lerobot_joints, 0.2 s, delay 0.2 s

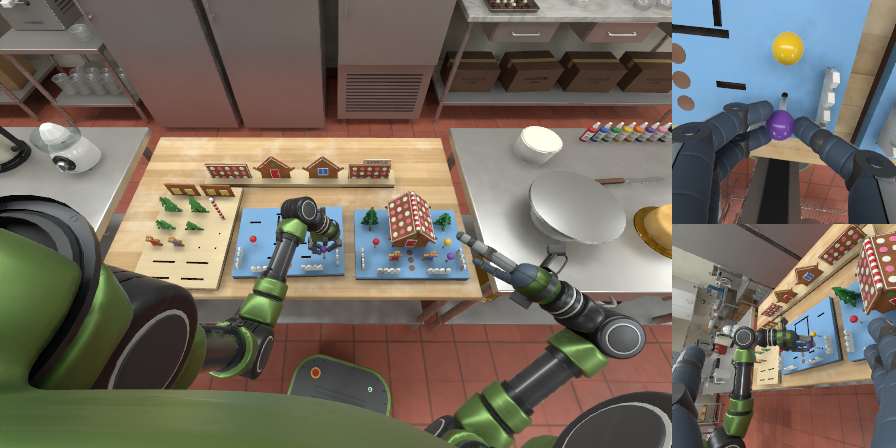R joints 38 -12 129 112 -101 92, 417 -192 1268, 57 74 -36, 22 -56 -80, 126, tips 0 -75 146, 12 74 147, -12 74 147. L joints 0 1 95 35 -85 108, 486 161 945, -2 5 -100, 29 -96 -5, 15, tips 0 15 145, 12 -17 146, -12 -16 146. Torso joints 805. Base. Camera 98 17 1795, 49 13 -86, 26 -97 0
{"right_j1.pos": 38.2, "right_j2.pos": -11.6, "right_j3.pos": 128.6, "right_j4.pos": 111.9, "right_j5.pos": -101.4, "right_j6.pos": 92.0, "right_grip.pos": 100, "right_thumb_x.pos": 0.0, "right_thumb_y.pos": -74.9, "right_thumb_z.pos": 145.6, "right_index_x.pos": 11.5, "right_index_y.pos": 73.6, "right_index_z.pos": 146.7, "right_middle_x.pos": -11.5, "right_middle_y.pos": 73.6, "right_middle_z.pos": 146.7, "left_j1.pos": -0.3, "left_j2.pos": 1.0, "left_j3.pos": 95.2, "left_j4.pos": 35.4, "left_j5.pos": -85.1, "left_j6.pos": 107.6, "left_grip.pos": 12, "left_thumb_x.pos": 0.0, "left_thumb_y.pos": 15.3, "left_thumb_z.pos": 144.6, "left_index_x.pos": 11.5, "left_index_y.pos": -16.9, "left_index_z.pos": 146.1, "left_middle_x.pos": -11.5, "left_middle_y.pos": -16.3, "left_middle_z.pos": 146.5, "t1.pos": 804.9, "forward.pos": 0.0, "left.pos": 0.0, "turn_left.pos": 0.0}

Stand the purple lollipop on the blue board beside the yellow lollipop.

{"right_j1.pos": 38.2, "right_j2.pos": -11.6, "right_j3.pos": 128.6, "right_j4.pos": 111.9, "right_j5.pos": -101.4, "right_j6.pos": 92.0, "right_grip.pos": 100, "right_thumb_x.pos": 0.0, "right_thumb_y.pos": -74.8, "right_thumb_z.pos": 145.6, "right_index_x.pos": 11.5, "right_index_y.pos": 73.6, "right_index_z.pos": 146.8, "right_middle_x.pos": -11.5, "right_middle_y.pos": 73.6, "right_middle_z.pos": 146.8, "left_j1.pos": -0.4, "left_j2.pos": 1.2, "left_j3.pos": 94.1, "left_j4.pos": 35.6, "left_j5.pos": -84.3, "left_j6.pos": 107.0, "left_grip.pos": 0, "left_thumb_x.pos": 0.0, "left_thumb_y.pos": 7.3, "left_thumb_z.pos": 141.6, "left_index_x.pos": 11.5, "left_index_y.pos": -8.9, "left_index_z.pos": 143.1, "left_middle_x.pos": -11.5, "left_middle_y.pos": -7.3, "left_middle_z.pos": 143.5, "t1.pos": 804.9, "forward.pos": 0.0, "left.pos": 0.0, "turn_left.pos": 0.0}
